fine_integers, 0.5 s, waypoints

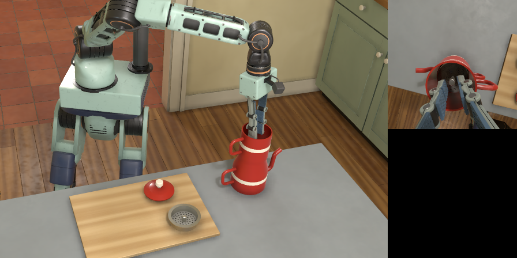R 312 530 208, 7 11 -99, 81 -59 -1, 21. Camera 1542 387 1094, -80 -2 -59, -8 99 7
31164,52962,20775,-27381,-13901,-1717,2134

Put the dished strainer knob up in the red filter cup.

36562,47082,23260,-27461,-13638,-1925,2136
